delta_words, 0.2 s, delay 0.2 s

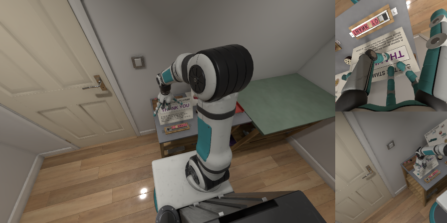R -7 631 523, 4 100 5, -45 -2 89, 26, tips 0 -20 146, 108 -35 133, 13 18 145, -13 17 146, -106 -35 135. Base. Camera 818, 0 80 60, 100 0 0

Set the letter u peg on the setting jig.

R left 39 up 23 away 92 tipaway 2 cw 6 tipleft 3 close 1t500500500i498501502m500500500r500500500l496499496
